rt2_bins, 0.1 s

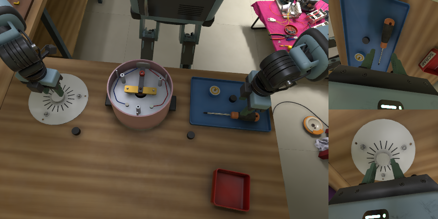R 392 -392 53, -2 1 -100, 10 99 1, 41. L 403 257 105, 0 0 -100, 100 -2 0, 46. Base. Camera 718 -32 730, -40 4 -92, -7 100 7

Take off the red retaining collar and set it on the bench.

0 128 128 142 129 136 96 236 127 123 141 128 128 132 148 128 128 128
